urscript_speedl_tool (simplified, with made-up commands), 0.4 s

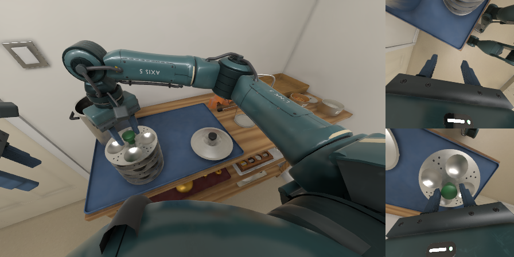R -197 291 263, 0 100 0, -57 0 -82, 45. L -375 282 138, 13 99 9, 59 0 -81, 58. Base. Camera 480, 0 70 71, 100 0 0

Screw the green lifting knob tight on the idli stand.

right: speedl(in_tool([0.000, 0.000, 0.000, 0.00, 0.00, -0.04]), a=5)
right: rq_move(243)
left: speedl(in_tool([0.000, 0.000, 0.000, 0.00, 0.00, 0.00]), a=5)
left: rq_move(121)
set_base([0.000, 0.000, 0.000])
